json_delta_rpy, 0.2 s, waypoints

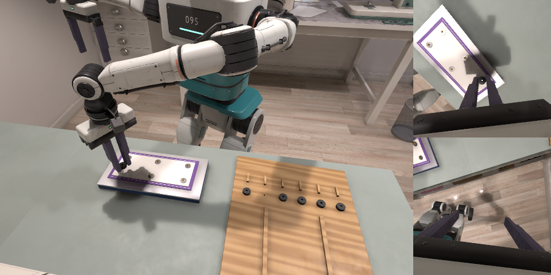R 299 -330 230, 0 0 -100, 0 -100 0, 128. L 526 23 73, -1 0 -100, 99 -11 -1, 21. Base. Camera 766 479 587, -61 -42 -67, -57 82 0

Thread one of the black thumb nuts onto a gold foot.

{"right": {"position": {"x": 0.0, "y": 0.2, "z": -0.1}, "rotation": {"roll": 0.1, "pitch": 0.0, "yaw": 0.0}}, "left": {"position": {"x": 4.1, "y": -13.6, "z": -11.0}, "rotation": {"roll": -0.2, "pitch": -0.4, "yaw": 2.8}, "grip": 0.00}, "base": {"forward": -0.2, "left": 0.0, "turn_left": 0.0}}
